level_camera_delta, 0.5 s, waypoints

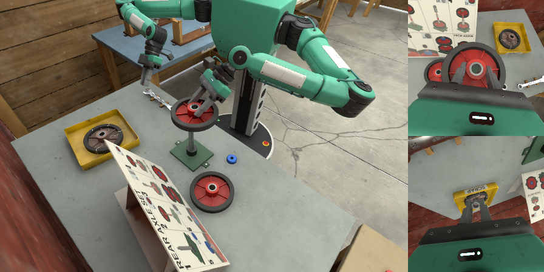R -251 601 876, -28 78 -56, 71 -23 -67, 18. L -20 501 593, -64 72 -28, -41 0 91, 46. Base. Camera 764, 1 73 68, 100 -2 0

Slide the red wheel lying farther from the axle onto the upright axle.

R500500500500500500482 L483518515500505501490 B500500500
